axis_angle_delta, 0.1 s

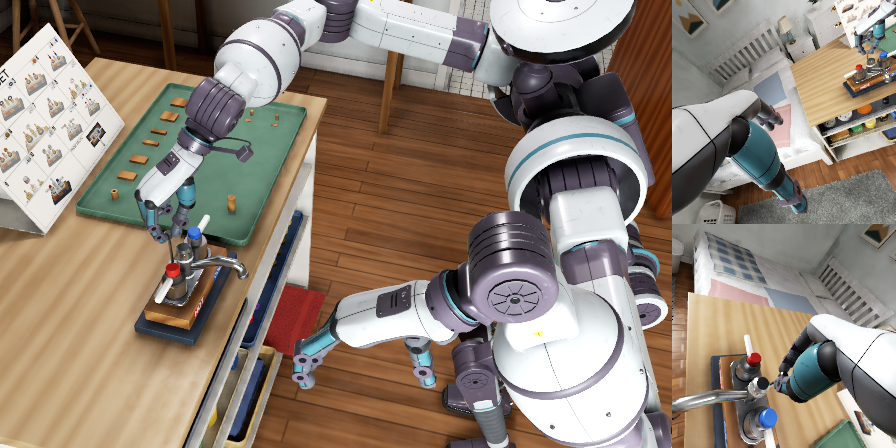R 814 250 1007, 4 4 -100, 75 66 5, 0, tips 23 46 153, 25 73 154, 9 56 79. L 451 679 1228, 1 0 -100, -100 0 -1, 119, tips 21 14 152, 30 -130 154, 6 -130 154. Camera 505 1171 1927, 0 -73 -68, -100 -6 6

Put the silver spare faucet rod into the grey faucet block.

right position: -0.1 0.0 -0.5; thumb: 0.3 2.1 -0.8; index: 0.3 -2.0 -0.8; middle: 0.0 0.0 0.0
left position: 0.0 0.0 0.0; rotation: 0.06 0.00 -1.00 0.1
